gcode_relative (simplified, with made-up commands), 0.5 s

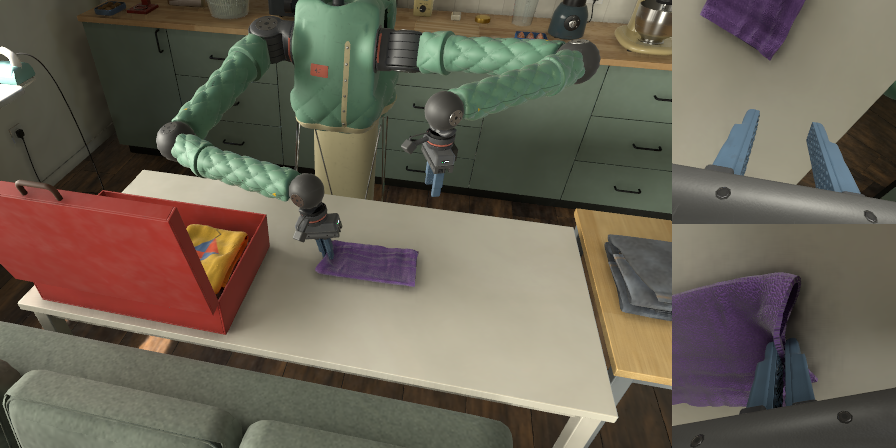R 795 133 821, 0 26 -97, 0 -97 -26, 5. L 687 383 1012, 0 0 -100, -94 -35 0, 45. Base. Camera 1757 355 1739, -76 -16 -64, -21 98 1

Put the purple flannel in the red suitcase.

T1 G91 G1 X-0.6 Y10.9 Z43.1 A-4.6 B0.3 C0.5 S2.5
